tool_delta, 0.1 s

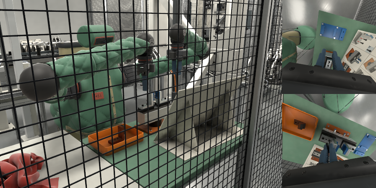R 14 279 1073, 1 100 0, 25 0 97, 4. L 187 244 1254, 0 100 0, 66 0 -75, 22. Camera 1310, -1 28 96, 100 2 0

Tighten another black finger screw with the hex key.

R499504500500500550496 L500500500
